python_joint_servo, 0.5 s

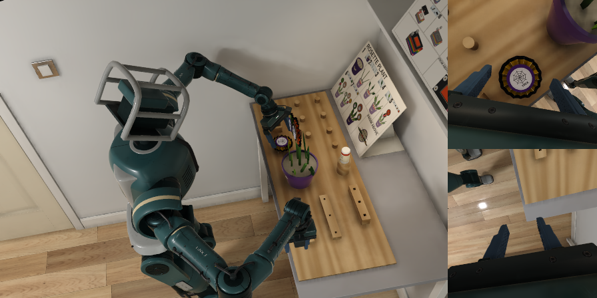R joints 103 61 -108 110 94 -82 -41, 429 -282 221, 0 0 -100, 100 -1 0, 50. L joints 74 60 -97 90 92 -46 -24, 517 295 89, 27 -31 -91, -77 -64 -1, 104. Torso joints 461. Base. Camera 229 -1003 1609, 2 65 -76, 98 -15 -10
right.servo_j([1.803, 1.056, -1.882, 1.918, 1.642, -1.434, -0.718])
right.gripper.move(0.050)
left.servo_j([1.298, 1.056, -1.700, 1.571, 1.604, -0.808, -0.420])
left.gripper.move(0.104)
torso.move(0.461)
base.move(0.000, 0.000, 0.000)

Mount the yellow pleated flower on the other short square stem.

right.servo_j([1.804, 1.057, -1.881, 1.919, 1.642, -1.435, -0.717])
left.servo_j([1.253, 1.006, -1.745, 1.496, 1.611, -0.735, -0.450])
